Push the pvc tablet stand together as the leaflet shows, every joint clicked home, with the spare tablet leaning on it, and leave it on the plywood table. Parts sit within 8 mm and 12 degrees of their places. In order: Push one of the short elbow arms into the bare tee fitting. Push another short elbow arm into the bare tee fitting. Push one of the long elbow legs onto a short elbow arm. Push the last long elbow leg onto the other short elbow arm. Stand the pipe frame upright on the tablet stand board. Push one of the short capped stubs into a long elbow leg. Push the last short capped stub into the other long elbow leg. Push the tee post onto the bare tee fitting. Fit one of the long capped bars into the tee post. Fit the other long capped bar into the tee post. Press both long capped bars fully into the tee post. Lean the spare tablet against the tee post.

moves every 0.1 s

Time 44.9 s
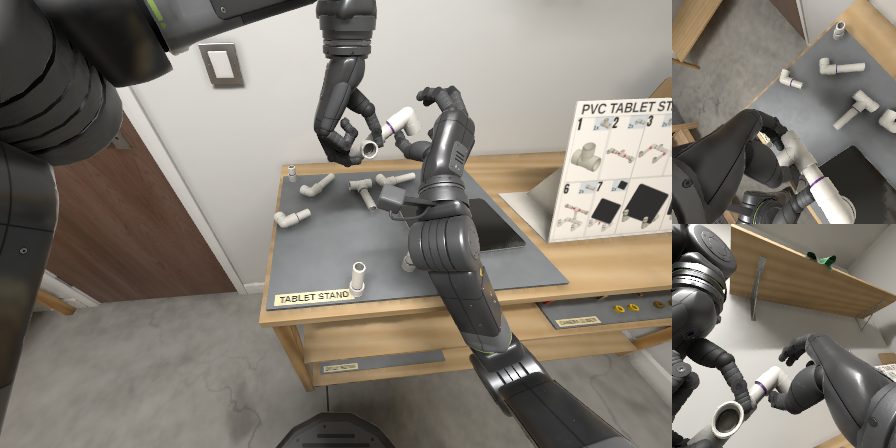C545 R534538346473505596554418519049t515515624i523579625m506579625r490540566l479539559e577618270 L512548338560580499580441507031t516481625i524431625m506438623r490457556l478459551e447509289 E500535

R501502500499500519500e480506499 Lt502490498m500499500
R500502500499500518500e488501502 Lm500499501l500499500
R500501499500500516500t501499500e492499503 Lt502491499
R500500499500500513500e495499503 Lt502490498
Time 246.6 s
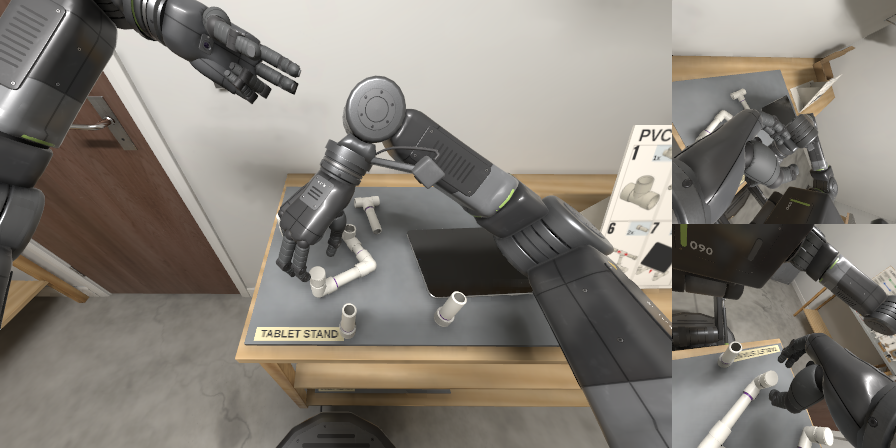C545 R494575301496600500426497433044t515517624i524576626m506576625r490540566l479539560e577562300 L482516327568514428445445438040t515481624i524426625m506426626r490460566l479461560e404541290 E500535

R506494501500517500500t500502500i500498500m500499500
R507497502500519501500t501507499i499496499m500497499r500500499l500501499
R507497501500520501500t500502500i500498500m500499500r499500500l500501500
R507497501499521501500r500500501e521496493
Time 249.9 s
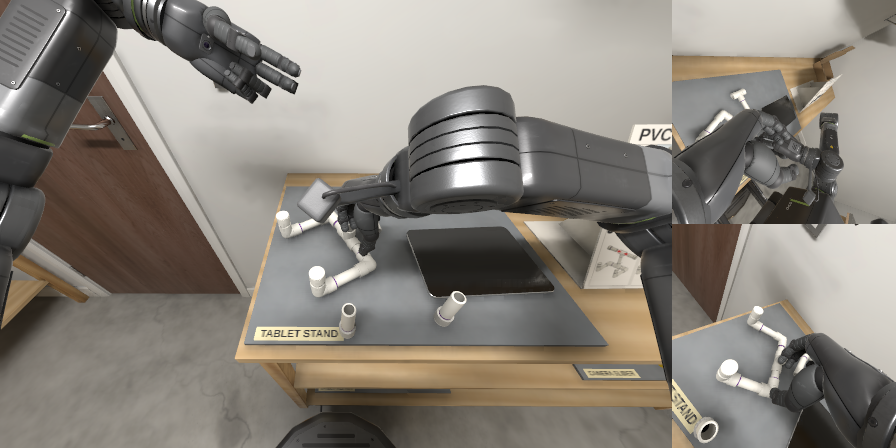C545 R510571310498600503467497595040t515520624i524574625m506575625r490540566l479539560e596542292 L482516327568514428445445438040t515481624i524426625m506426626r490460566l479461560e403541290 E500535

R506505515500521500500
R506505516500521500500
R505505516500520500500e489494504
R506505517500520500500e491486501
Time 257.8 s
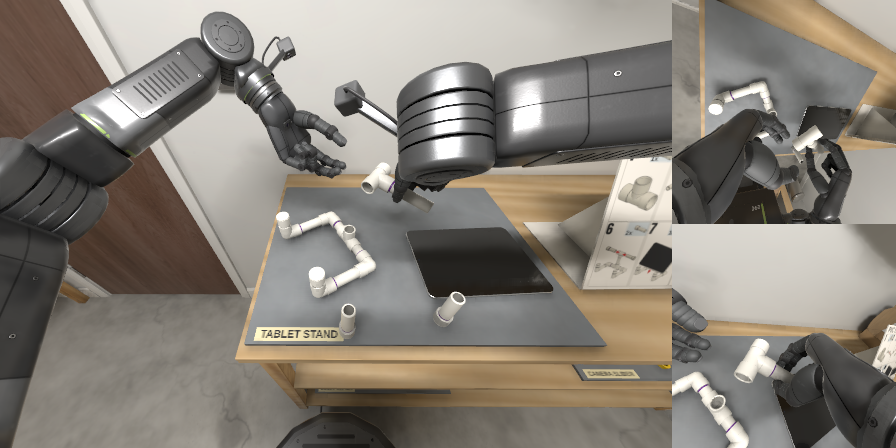C545 R529562328490595528558483579014t515533623i523563625m507563625r490543556l478541551e595508276 L503552339584519449507403476044t515483624i524424625m507424626r490460566l479461560e417541297 E500535

R488498491503493500500 L517521496496497505500
L513511494498498503500
L509504494
L504500496500500500500
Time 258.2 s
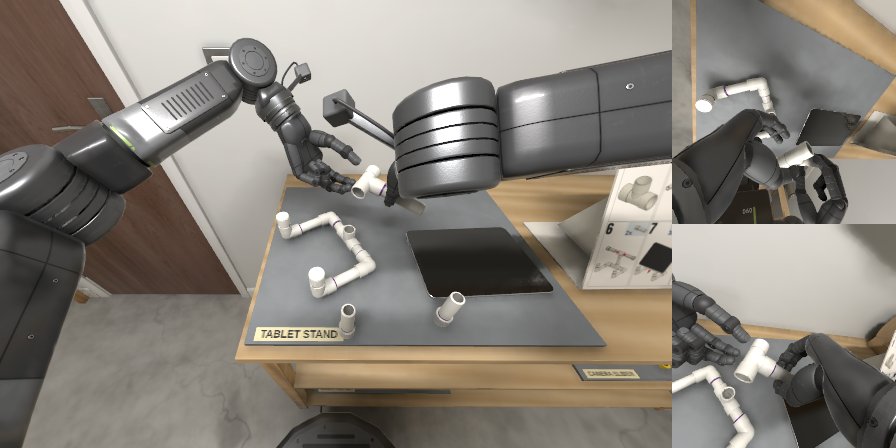C545 R526562326488595530553481582014t515533623i523563625m507563625r490543556l478541551e594508276 L508558337584521451512403481044t515483624i524424625m507424626r490460566l479461560e419543298 E500535

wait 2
L500499499
hold
R499499499
L499499499
hold
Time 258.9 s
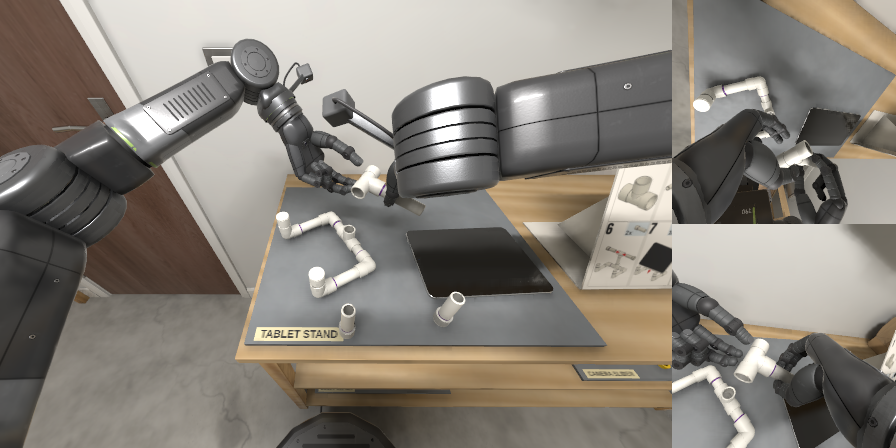C545 R526562326488595530553481582014t515533623i523563625m507563625r490543556l478541551e594508276 L508558337584521450512403480044t515483624i524424625m507424626r490460566l479461560e420543298 E500535

R499498499
hold
hold
L502499497501500500500
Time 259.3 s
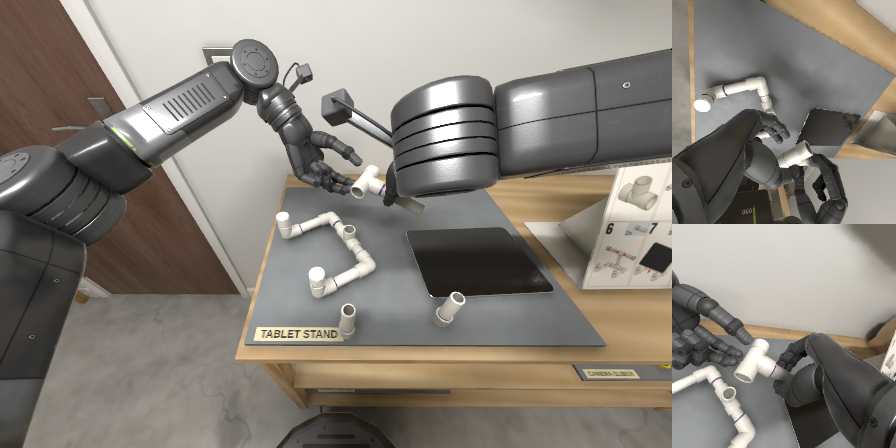C545 R526562326488595530553481582014t515533623i523563625m507563625r490543556l478541551e594508276 L508558337584521450512403480044t515483624i524424625m507424626r490460566l479461560e420543298 E500535

L505500495e499498499
L509501492502500499500e498498499
L512502491
L512502491502500499500
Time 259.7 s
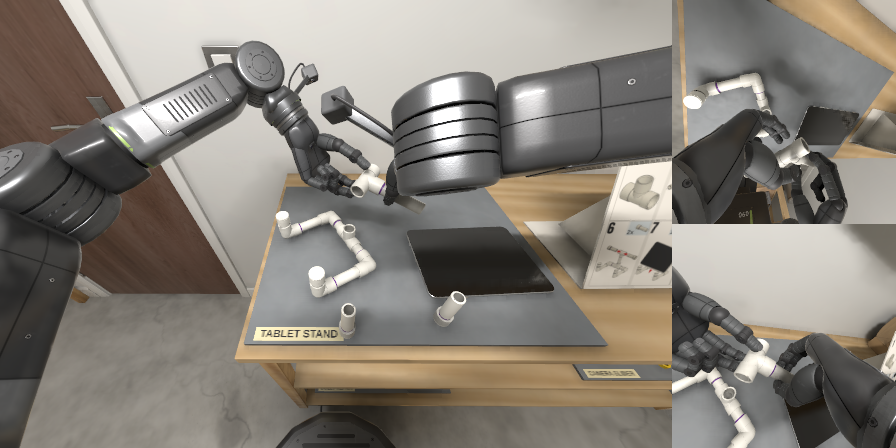C545 R526562326488595530553481582014t515533623i523563625m507563625r490543556l478541551e594508276 L512559334585521451511403478044t515483624i524424625m507424626r490460566l479461560e419542297 E500535

L511502492
L508501494
L505500496
L503500497
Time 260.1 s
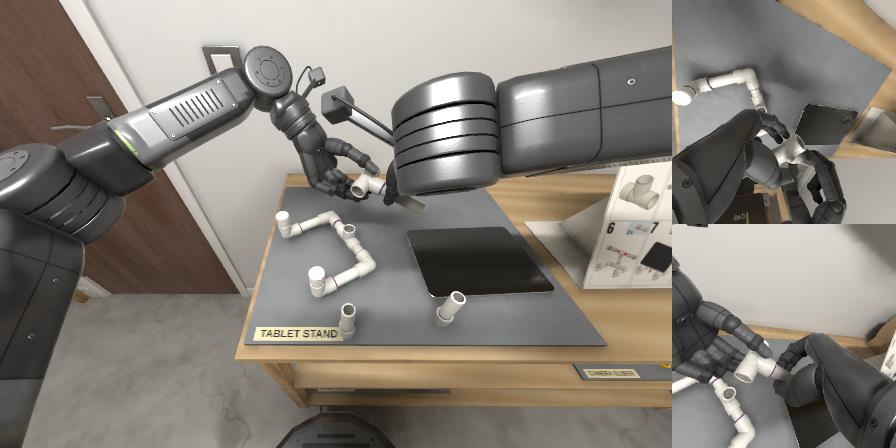C545 R526562326488595530553481582014t515533623i523563625m507563625r490543556l478541551e594508276 L515560333585521451511403477044t515483624i524424625m507424626r490460566l479461560e420542298 E500535

L501499498
hold
Lt500497500i500503500m500504500
Lt500491500i500508500m500509500
Lt500488500i500512500m500513500
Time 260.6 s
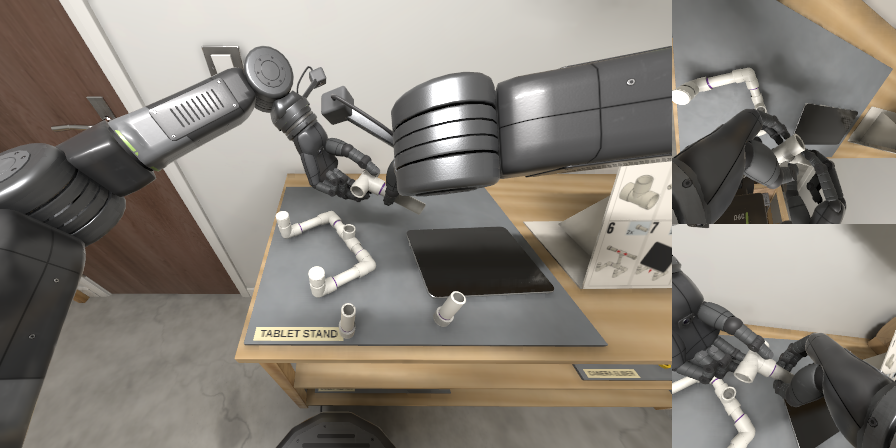C545 R526562326488595530553481582014t515533623i523563625m507563625r490543556l478541551e594508276 L515560333585521451511403477037t515479624i524427625m507428626r490460566l479461560e420542298 E500535

Lt500489500i500512500m500512500
Lt500494500i500506500m500506499
Lt500500499i500501500m500502499
Lt501488496i499504498m499507497r500500499l500500499
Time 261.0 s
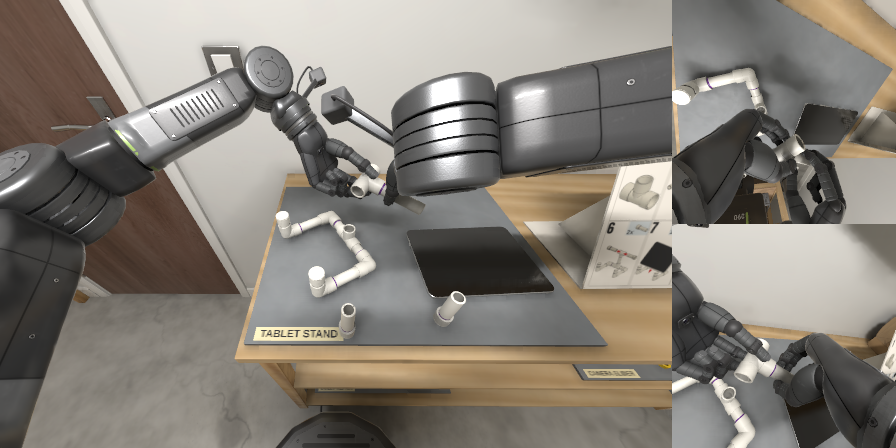C545 R526562326488595530553481582014t515533623i523563625m507563625r490543556l478541551e594508276 L515560333585521451511403477021t515473625i524437626m507436626r490460566l479461560e420542298 E500535

Lt502476492i498511496m499512495r500500497l501500497
Lt503469488i498514495m499516493
Lt503470488i498514495m499516492r500500497l501499497
Lt503470488i498515495m499517492r500500497l501500497
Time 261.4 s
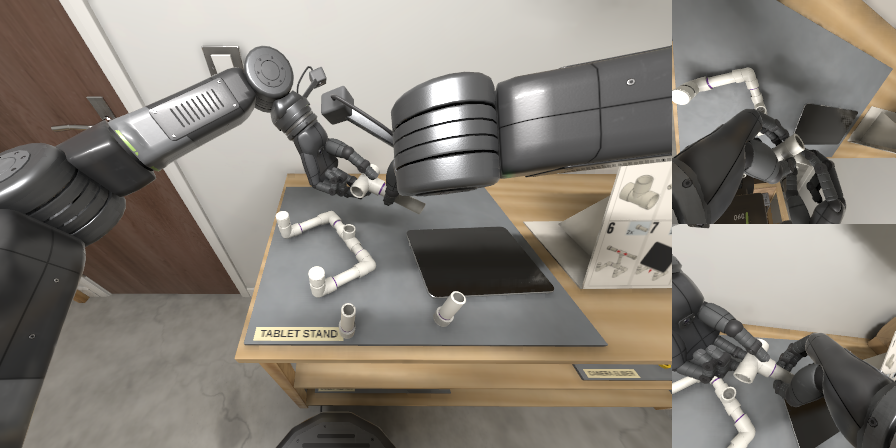C545 R526562326488595530553481582014t515533623i523563625m507563625r490543556l478541551e594508276 L515560333585521451511403477017t515470624i524438625m506437626r490460563l479461557e420542298 E500535

Lt503471488i498514495r500500497l500500498
Lt502473489m500516493r500500497l500500498
Rt503521492m498489495 Lt502474490i498512496m500514494r500500497l500500498
Lt502476491i498511496l500499498
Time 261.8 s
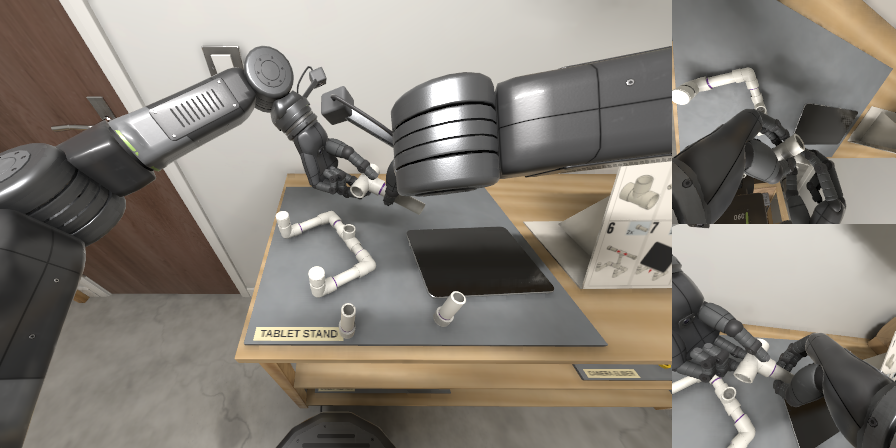C545 R526562326488595530553481582014t515533623i523563625m507563625r490543556l478541551e594508276 L515560333585521451511403478017t515470624i524439625m506437625r491460559l479461554e420542298 E500535

Lt501478492i498510496m500513494r500499498l500499498
R500499498t502511497i499494498m500494498 Lt501480493i498509497m500512495
Rt500501500i500500501m501500500 Ll500499499
Rt500499500i500501500m501501500 Lr499499499
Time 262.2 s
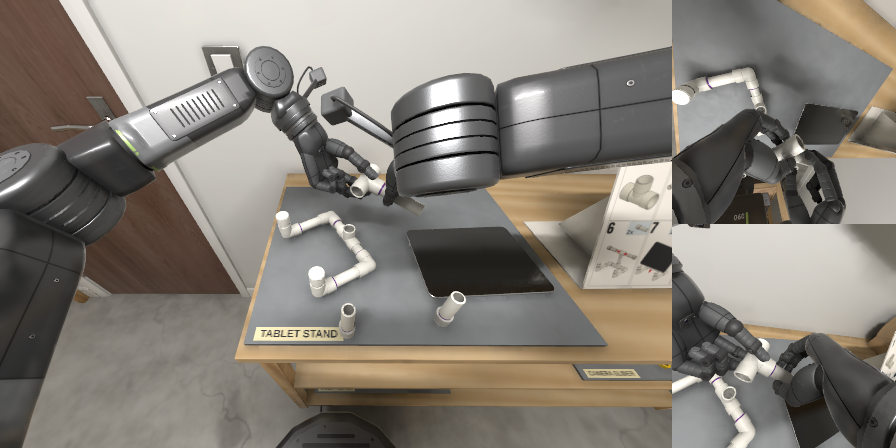C545 R526562326488595530553481582016t515532624i523563625m506563625r490543556l478541551e594508276 L515560332585521451511403478017t515470624i524438625m506437626r491459557l479459552e420542298 E500535

Rt500499500i500501500m501502500 Ll500499499
R500499499t500499500i500502500m500502500 Lr499499499
Rt500498500i500503500m500502500 Lr500498499
Rt500491500i500509500m500508500r500500503l500500502 Lt501479493
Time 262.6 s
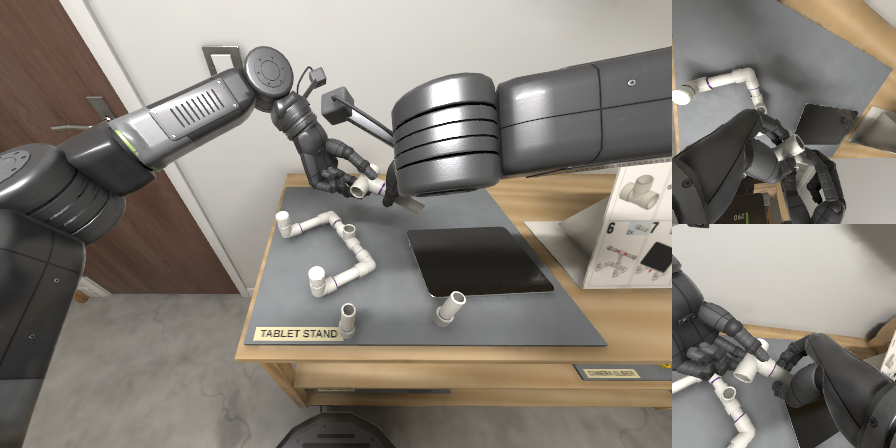C545 R526562326488595530553481582021t515530624i523566625m506566625r490543556l478541551e594508276 L515560333585521451511403477017t515470624i524438625m506437626r490458556l478458551e420542298 E500535

Rt500490500m500509500r500499504l500499503
R500499499500499500500t500492500m500506500r500498507l501497504
Rl501498505
Rr500501503l500500503
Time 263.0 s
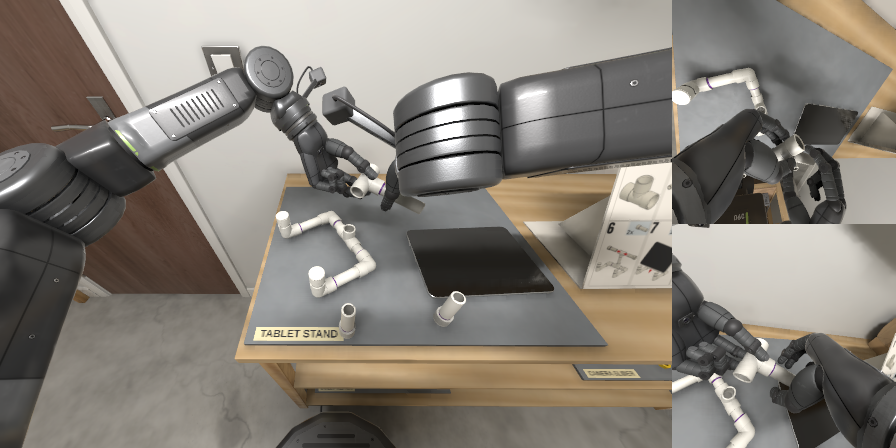C545 R526562326488595530553481583038t515521624i523574625m507574625r490541562l478539555e595508276 L515560333585521451511403477017t515470624i524438625m506437626r490457556l478458551e420542298 E500535

Rr500500502l500501503
R500497498r500500502l500500502
R500494497r500499502 L500498499502502500500
R501488496 L499498499506506500500
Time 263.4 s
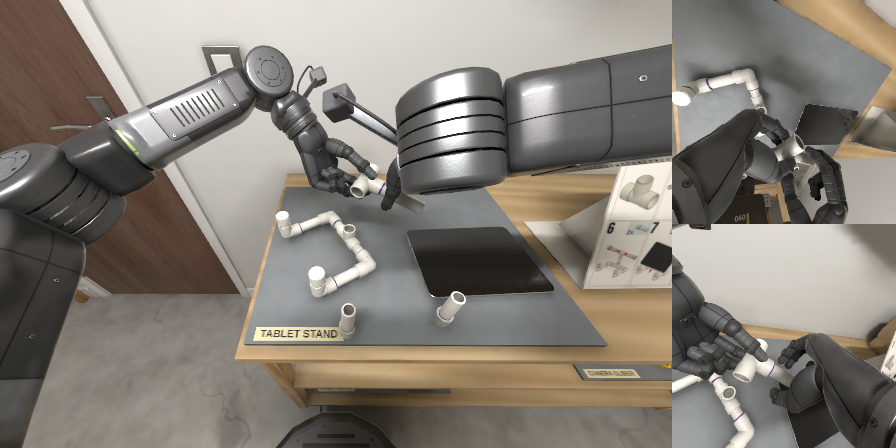C545 R526560325488595530553481583039t515520624i523574625m507574625r490541565l478539559e595508275 L515560333584522450510404476017t515470624i524438625m506437626r490457556l478458551e420542298 E500535

R502482494r500499501l501500501 L499497500510510501500
R506480493 L499496500512512501500
R513481494 L499495500513513501500
R524487499 L500496500514514501500
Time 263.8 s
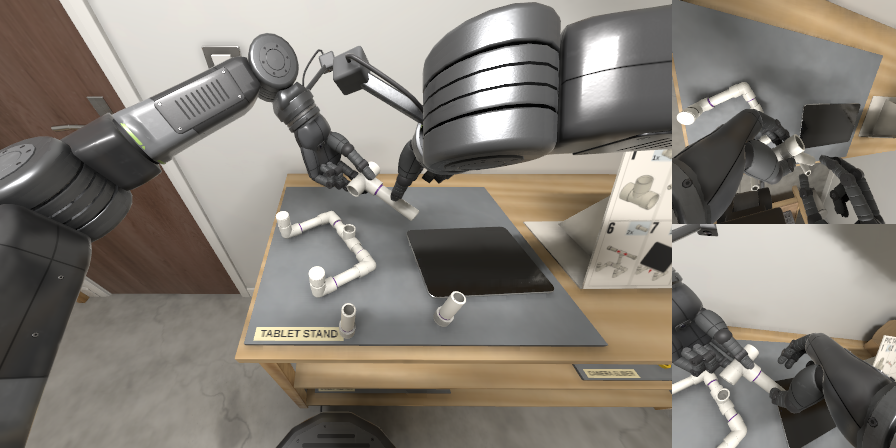C545 R529554324488595530553481583039t515520624i523574625m507574625r490540566l479539560e598506272 L514559333574532441506409459017t515470624i524439625m506437626r490457556l478458551e423541298 E500535

R535495503 L500496500515515501500
R537501505 L500496500515515501500
R530504504 L499495500514514501500
R517502502 L499495499514514501500
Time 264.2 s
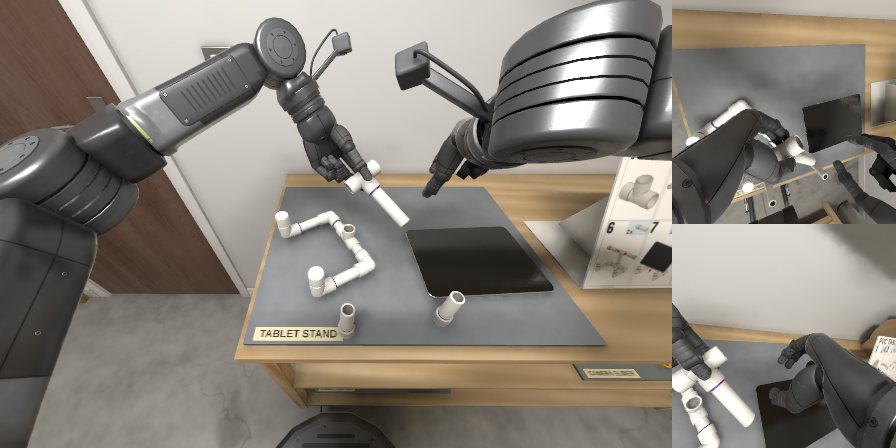C545 R542554325487595529553481583039t515520624i523574625m507574625r490540566l479539560e609512266 L514558333561545435497419441017t515470624i524439625m506437626r490457556l478458551e425539299 E500535

R506500501 L498495499514514501500e505491499
L498495499515514501500
L498496499515514501500
L498496499514515501500
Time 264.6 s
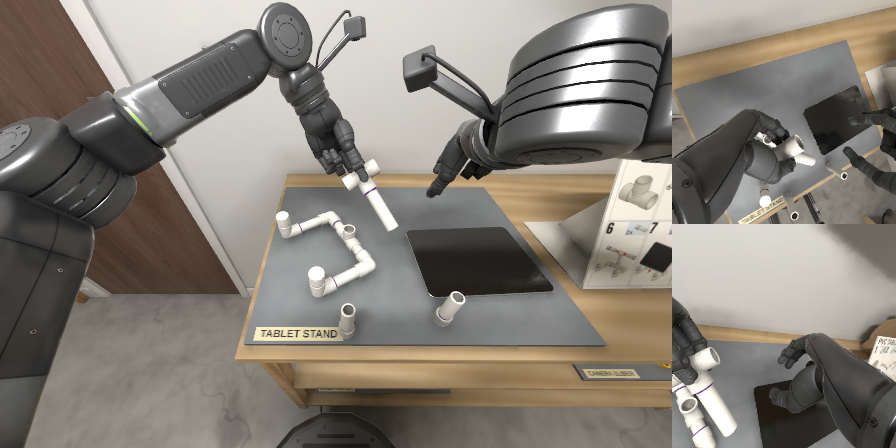C545 R543554326488595530553481583039t515520624i523574625m507574625r490540566l479539560e611513265 L513558333547559435485432428017t515470624i524439625m506437626r490457556l478458551e427536299 E500535

L499496499514515501500
L499495499514514501500
L499495498515514501500
L498495498515515501500
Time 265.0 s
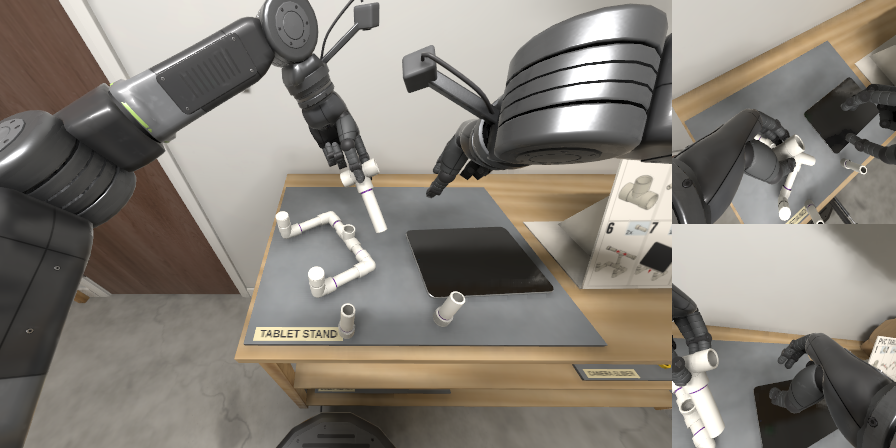C545 R543554326488595530553481583039t515520624i523574625m507574625r490540566l479539560e611513265 L512557333533573440470447420017t515470624i524439625m506437626r490457556l478458551e428535298 E500535

L498495498515515501500
L498496498514514501500
L498496497514514501500
L498496497514514501500
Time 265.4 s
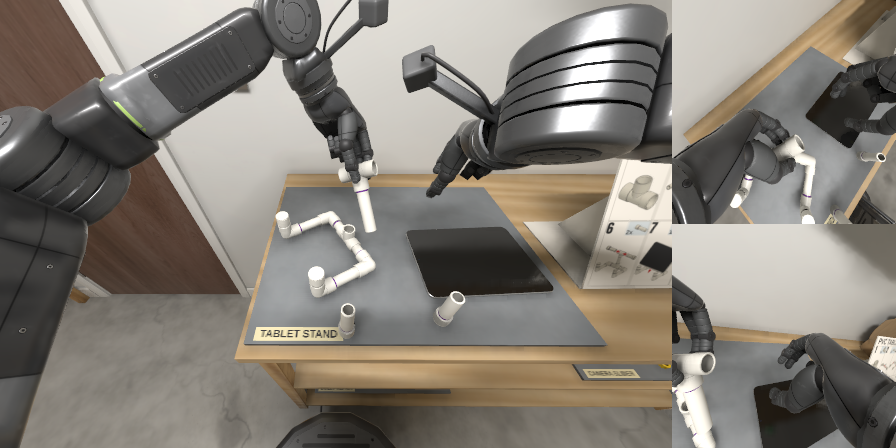C545 R543554326488595530553481583039t515520624i523574625m507574625r490540566l479539560e611513265 L511556333520584450455463419017t515470624i524439625m506437626r490457556l478458551e427534298 E500535

L498496497515514501500e496495498
L498496498515515501500e495494497
L498496497514515501500e495498498
Re499498499 L498496497514514501500e496500499
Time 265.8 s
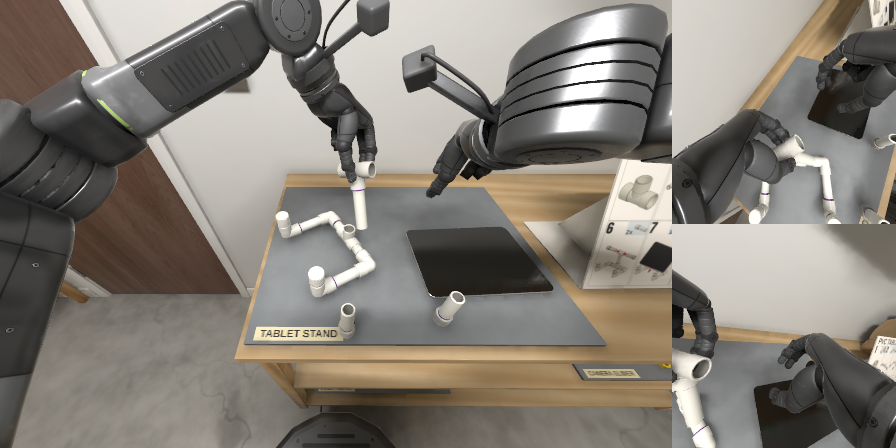C545 R543554326488595530553481583039t515520624i523574625m507574625r490540566l479539560e611513266 L510555333510593464439478424017t515470624i524439625m506437626r490457556l478458551e425532297 E500535

L498496498514514501500e496499499
L498496497514515501500
L497497496514514501500
L497497497514514501500
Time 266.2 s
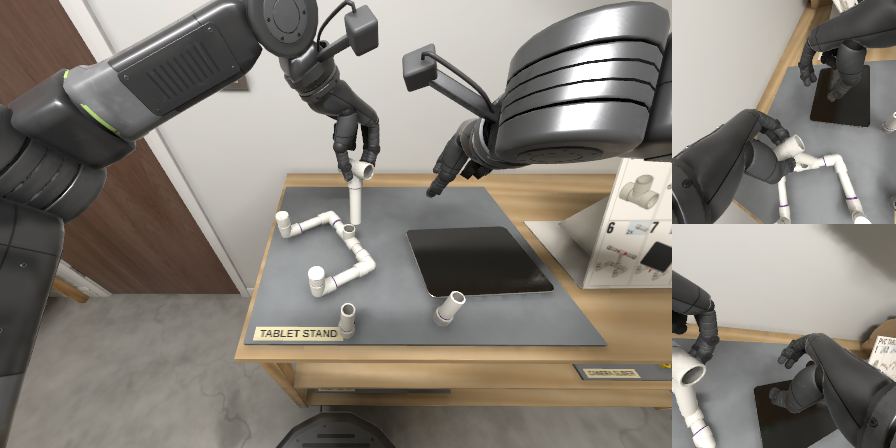C545 R543554326488595530553481583039t515520624i523574625m507574625r490540566l479539560e611513265 L509554333503598482425491434017t515470624i524439625m506437626r490457556l478458551e422532296 E500535

L497497497514514501500
L498499497513514501500
L498503497512512501500
L498508498509508500500
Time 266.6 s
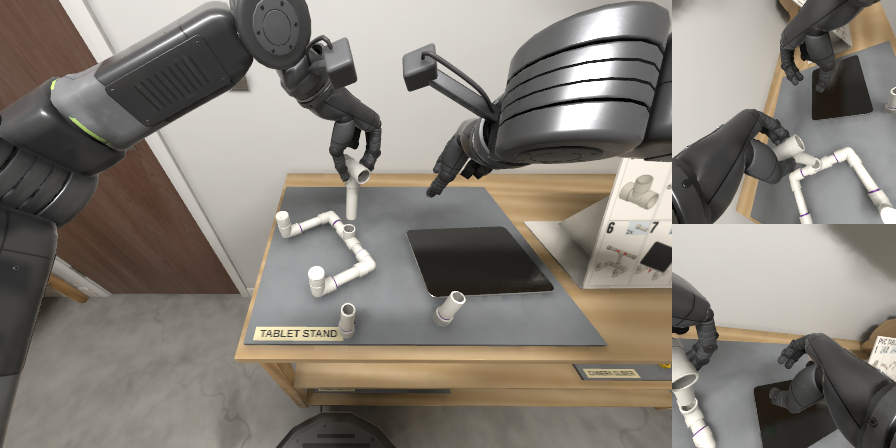C545 R543554326488595530553481583039t515520624i523574625m507574625r490540566l479539560e611513265 L509555333500600499415500448017t515470624i524439625m506437626r490457556l478458551e419533296 E500535

L499514498505505500500
L499516499
L499513499
L499507499
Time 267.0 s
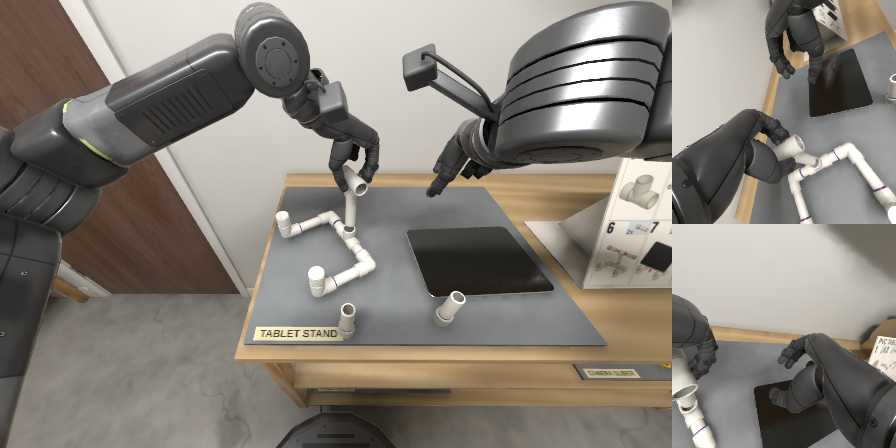C545 R543554326488595530553481583039t515520624i523574625m507574625r490540566l479539560e611513265 L509561333500600502413501450017t515470624i524439625m506437626r490457556l478458551e417537296 E500535

hold
hold
hold
L500501498501499501500
L500502498501498501500
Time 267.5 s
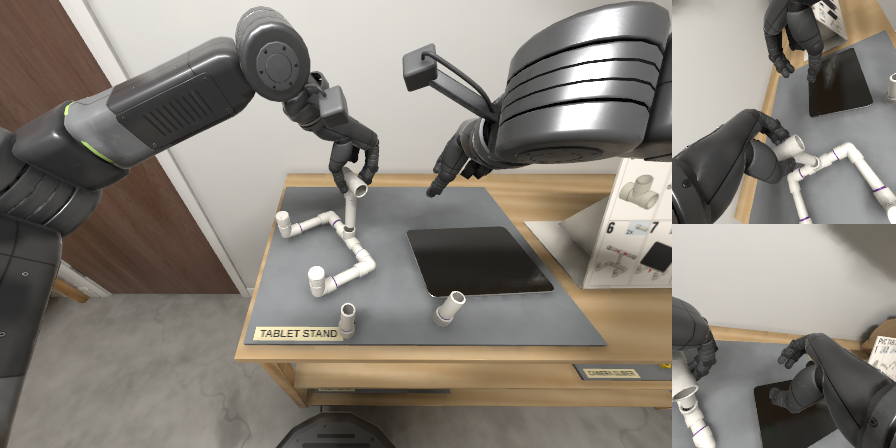C545 R543554326488595530553481583039t515520624i523574625m507574625r490540566l479539560e611513265 L509562333500600502413501450017t515470624i524439625m506437626r490457556l478458551e417537296 E500535

L500504497501498502500
L500504498501498502500
L500504498501498501500
L500504498
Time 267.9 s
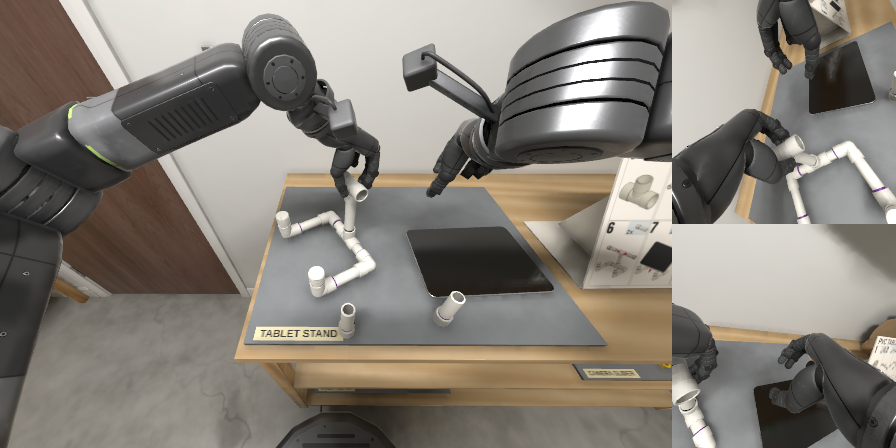C545 R543554326488595530553481583039t515520624i523574625m507574625r490540566l479539560e611513265 L509564333497600503415499448017t515470624i524439625m506437626r490457556l478458551e417537296 E500535

L499505499
L499505499
L499505499
L499506499
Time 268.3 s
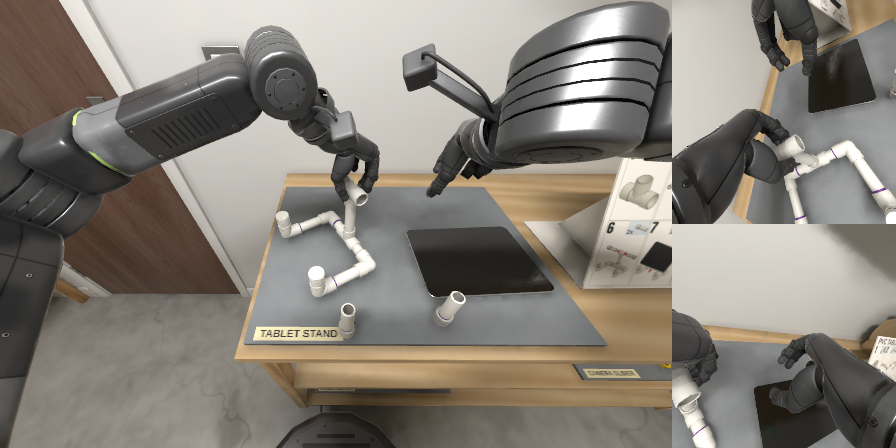C545 R543554326488595530553481583039t515520624i523574625m507574625r490540566l479539560e611513265 L509566332497600504415500447017t515470624i524439625m506437626r490457556l478458551e417538296 E500535

L499505499
L499503499e498499499
Lt502479493m499513494
hold
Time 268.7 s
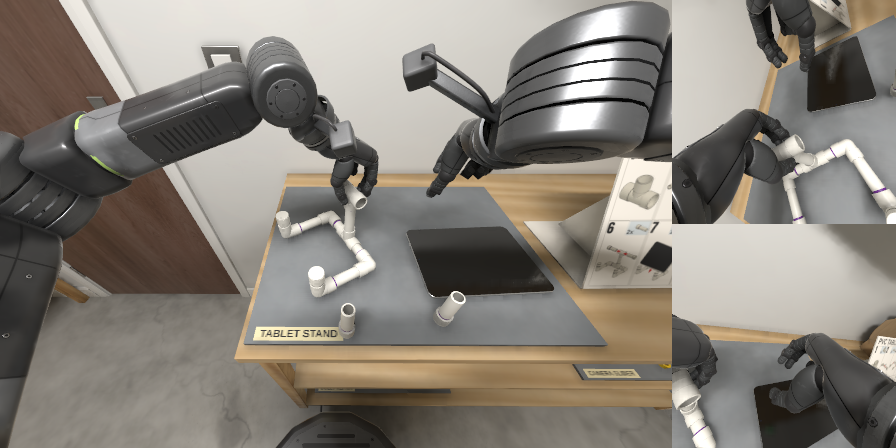C545 R543554326488595530553481583039t515520624i523574625m507574625r490540566l479539560e611513265 L509568332498600504415500447017t515470624i524439625m506437626r490457556l478458551e416538296 E500535

hold
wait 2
Lt502478492i498509497m500513494
L499499499
hold
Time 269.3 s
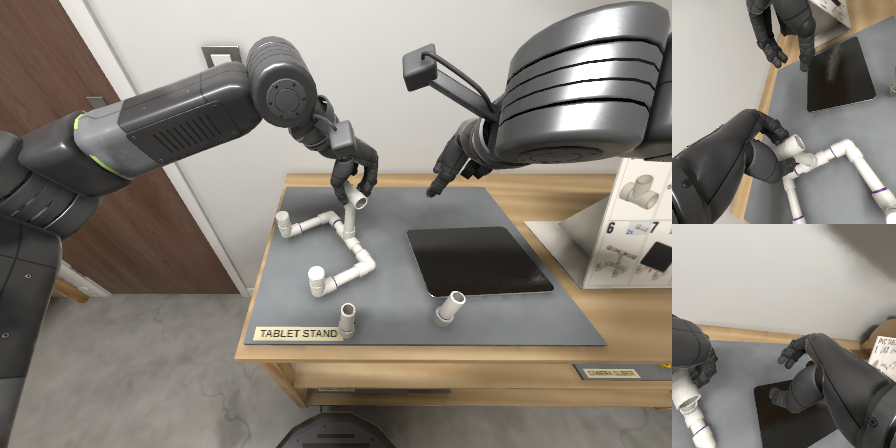C545 R543554326488595530553481583039t515520624i523574625m507574625r490540566l479539560e611513265 L509568332497600503415500447017t515470624i524438625m506437625r490457556l478458551e416538296 E500535

Lt502477492i498510497
hold
Lt501484495i499506498m500511495
hold
L499499499500501500500m500510496
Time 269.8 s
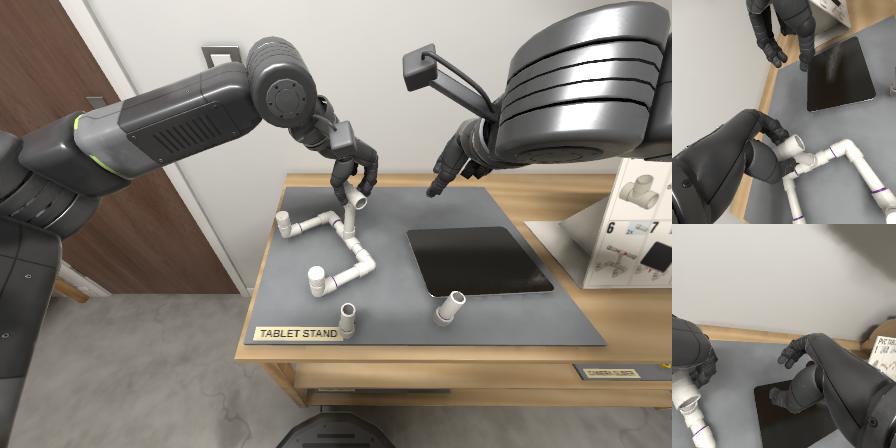C545 R543554326488595530553481583039t515520624i523574625m507574625r490540566l479539560e611513265 L509568332497600503415500447018t515471624i524438625m507437625r490457556l478458551e416538296 E500535

L499501499501502500500m499510496
L499503499501502500500
L499506499
L499509499
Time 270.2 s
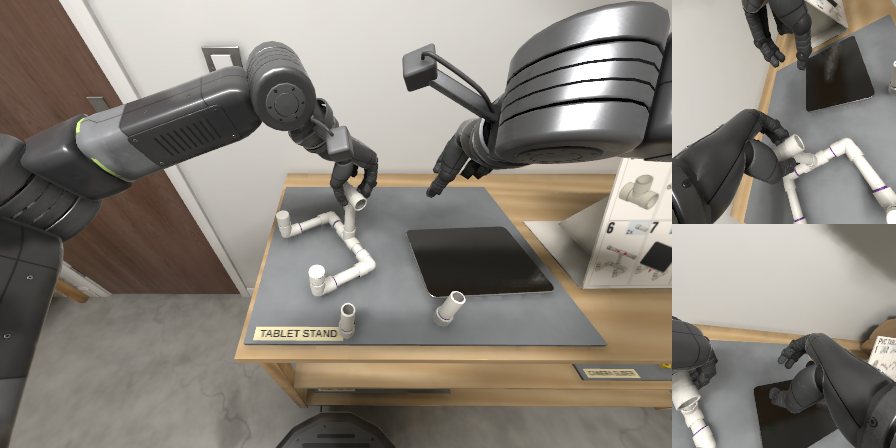C545 R543554326488595530553481583039t515520624i523574625m507574625r490540566l479539560e611513265 L509569333498600505414500449018t515471624i524438625m506437625r490457556l478458551e416539296 E500535

L499512499t501480494i499508498m499512495
L499514500t501477492i498509497m499514494
L498516500t502473490i498511496m499516493
L498517499t504473490i498513496
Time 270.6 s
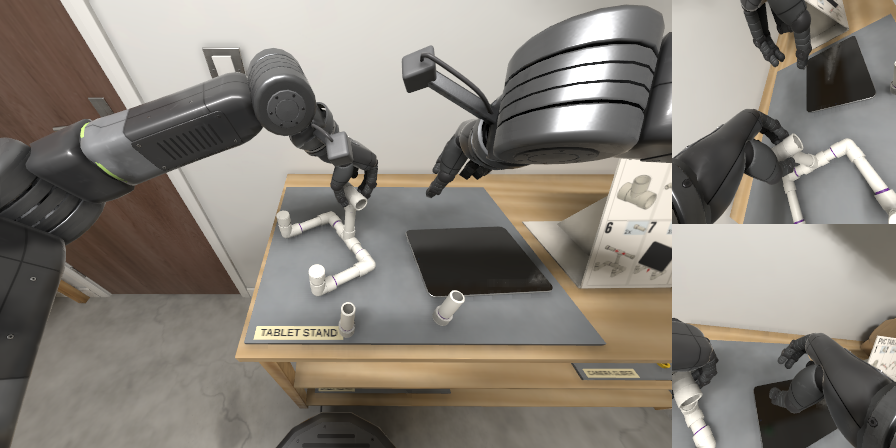C545 R543554326488595530553481583039t515520624i523574625m507574625r490540566l479539560e611513266 L509570333499600506414502449017t514470623i523439625m505437625r490457556l478458551e416540297 E500535

Lt504472489i498513495
L498514499t504471489
L498509499t504472489
L498503499
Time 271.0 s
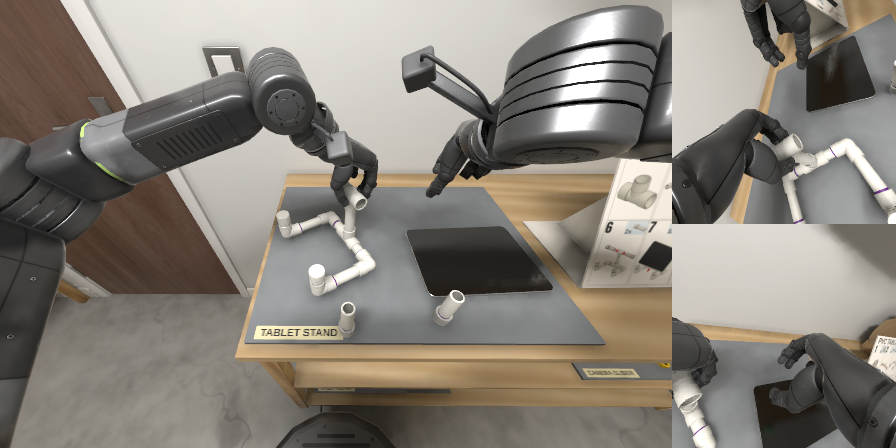C545 R543554326488595530553481583039t515520624i523574625m507574625r490540566l479539560e611513266 L509570333498600505414501449016t514469623i523439624m505437625r490457556l478458551e416540297 E500535

L498498499t504473490i499513496
L498495499
L498493498
L499493498t502475491i498512496m501514494
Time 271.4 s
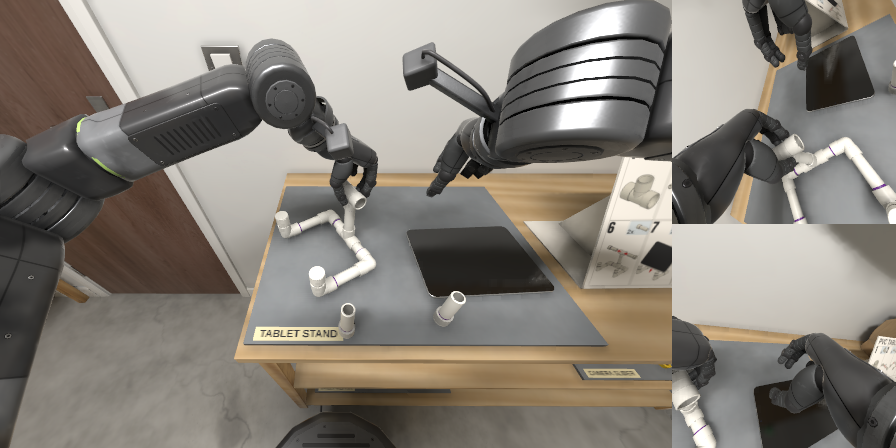C545 R543554326488595530553481583039t515520624i523574625m507574625r490540566l479539560e611513265 L508568332497600504414500449016t516470624i524439625m505438625r490457556l478458551e416539296 E500535

L499493498t501476492i498510497m501513495
L500495499t501478492i498509497m500512495
Lt501479493i498508497m499511496
Lt501481494i498507498m499510496
